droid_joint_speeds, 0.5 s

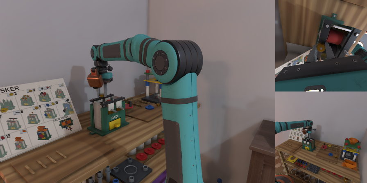R joints 13 4 91 0 85 -134, 681 -145 180, 0 0 -100, -86 -51 0, 27. Base. Camera -149 453 464, 66 -70 -26, -73 -69 0

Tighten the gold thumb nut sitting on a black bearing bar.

[0.00, 0.00, 0.01, 0.00, -0.01, 1.15, 1.00, 0.000, 0.000, 0.000]
